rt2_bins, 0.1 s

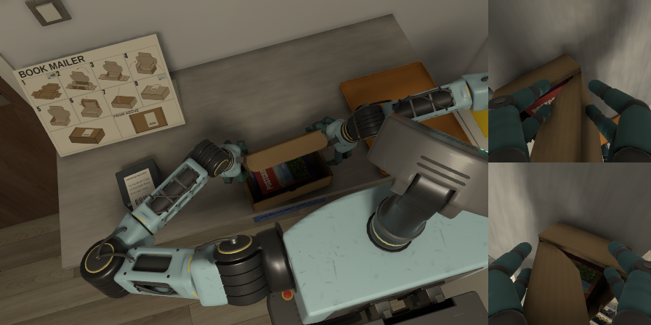R 410 -64 984, 33 29 -90, -88 -25 -41, 92, tips 18 -54 132, 19 54 131, -19 54 131, -19 -57 130. L 421 183 996, 31 -29 -90, 88 -26 39, 44, tips 18 30 131, 19 -30 131, -19 -31 131, -19 29 132. Base. Camera -66 210 1977, 44 -4 -90, -26 -96 -9

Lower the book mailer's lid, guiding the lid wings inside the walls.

0 128 128 128 128 128 128 45 128 128 128 128 128 128 128 128 128 128 129 128 125 129 136 130 137 127 154 128 128 128 128 128 128 128 128 128 128 128 128 128 128 128
